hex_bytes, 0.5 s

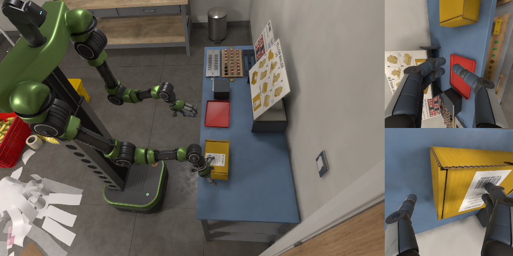R 3 1284 546, 36 89 29, -9 -27 96, 126, tips 0 -73 145, 12 74 145, -12 72 146. L -96 1177 867, 80 57 -20, -55 82 14, 13, tips 0 15 145, 12 -14 147, -12 -14 147. Base. Camera 2155, -7 83 55, 100 9 0

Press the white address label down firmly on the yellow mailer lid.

7DB85070280080080000E8008008008007DD8128008008008037FF803800800800E50800800800800800800800800800800800800
